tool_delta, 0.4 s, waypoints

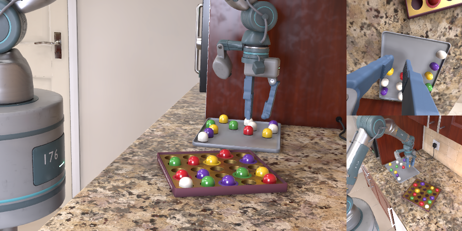R 209 283 1229, -1 100 0, -94 -1 33, 27. Camera 361, 1 23 97, 100 -2 0

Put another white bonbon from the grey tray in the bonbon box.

R386532517
